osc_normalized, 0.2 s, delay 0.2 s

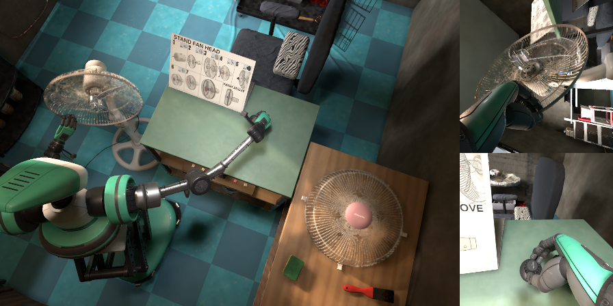R 474 -797 808, 38 24 -89, 56 -83 1, 23, tips 15 25 124, 24 64 125, 6 63 126, -10 40 63, -21 39 56. L 608 178 728, 98 -2 -21, -10 81 -57, 0, tips 15 -42 124, 21 -54 125, 4 -58 123, -13 -56 120, -27 -56 108. Base. Camera -119 -607 2259, 28 -3 -96, -10 -100 0

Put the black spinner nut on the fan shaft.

[-0.029, 0.051, 0.124, 0.000, 0.000, 0.000, 0.83, 0.000, 0.000, 0.000, 0.000, 0.000, 0.000, 0.000, 0.000, 0.000, 0.000, 0.003, -0.010, -0.004, -0.003, -0.008, 0.000, 0.000, 0.000, 0.000, 0.000, 0.000, 1.00, 0.000, 0.000, 0.000, 0.000, 0.000, 0.000, 0.000, 0.000, 0.000, 0.000, 0.000, 0.000, 0.000, 0.000, 0.000, 0.000, 0.000, 0.000]
